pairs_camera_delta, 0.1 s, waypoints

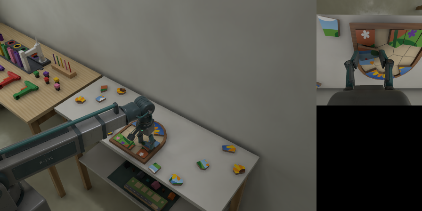R -55 174 1417, 2 75 66, -81 -38 45, 53. Base. Camera 1116, -2 -75 -66

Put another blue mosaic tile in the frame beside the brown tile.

position x=+5 y=+5 z=+0 rotation rx=-0.2 ry=+2.0 rz=+1.3 grip=-4 | base forward=+0 left=+0 turn_left=+0.0
